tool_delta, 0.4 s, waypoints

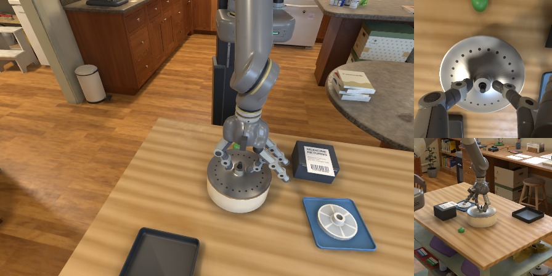R 98 488 434, 0 100 0, 98 0 -21, 38, tips 0 -32 176, 30 125 157, 0 29 178, -30 124 157. Base. Camera 594, 0 66 75, 100 0 0

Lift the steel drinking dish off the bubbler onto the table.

R500500500500500500478t500507499i500499500m500490498r500500500 B500500500
